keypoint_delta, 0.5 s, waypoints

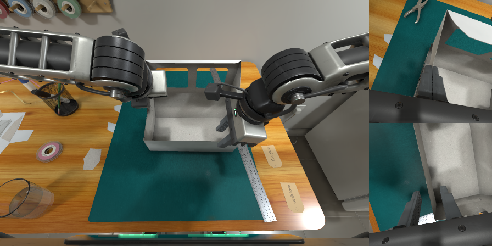R 96 346 207, -26 96 11, 1 -11 99, 34. L -97 298 307, -5 81 58, 100 0 8, 0. Base. Head 0 54. Camera 1215, 0 81 58, 100 0 0

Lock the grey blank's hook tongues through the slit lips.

R489531503500501501500501501 L500500500500499500500499500 B500500500
